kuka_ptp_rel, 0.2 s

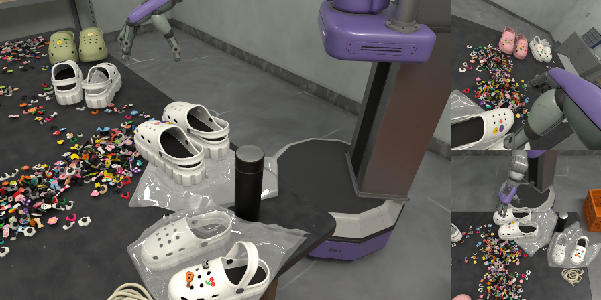R joints -47 98 139 -23 -71 45, 574 478 282, -3 4 -100, 100 8 -3, 93, tips 15 -10 122, 21 103 119, 4 105 123, -13 105 119, -28 102 98. Torso joints 559. Camera 327 1204 591, 9 -79 -61, -99 -11 0

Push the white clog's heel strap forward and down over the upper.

PTP_REL {A1 -3.46, A2 -0.44, A3 10.6, A4 0.36, A5 -0.19, A6 1.83}
